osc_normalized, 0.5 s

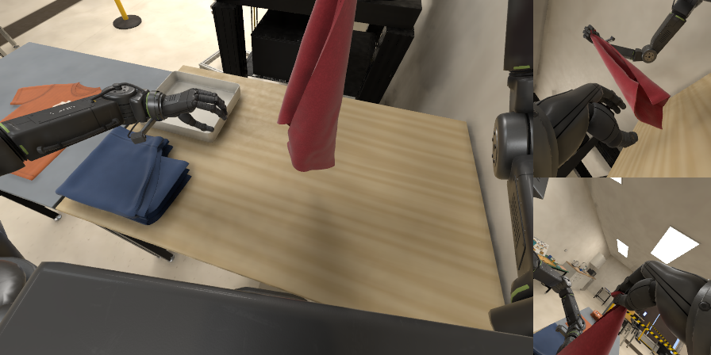R 479 -30 562, -16 77 -61, -13 60 79, 0, tips 12 35 104, 19 42 106, 3 40 106, -11 38 102, -23 40 92. L 494 185 220, 13 -73 -67, -12 66 -74, 44, tips 13 -11 104, 18 -67 105, 3 -68 105, -11 -68 102, -23 -69 92. Base. Head 8 58. Camera 123 11 601, 52 7 -85, 14 -99 0

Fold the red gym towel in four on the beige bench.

[0.000, 0.000, 0.000, 0.000, 0.000, 0.000, 1.00, 0.000, 0.000, 0.000, 0.000, 0.000, 0.000, 0.000, 0.000, 0.000, 0.000, 0.000, 0.000, 0.000, 0.000, 0.000, 0.000, 0.000, 0.000, 0.000, 0.000, 0.000, -0.09, 0.000, 0.000, 0.000, 0.000, 0.000, 0.000, 0.000, 0.000, 0.000, 0.000, 0.000, 0.000, 0.000, 0.000, 0.000, 0.000, 0.000, 0.000, 0.000, 0.000]
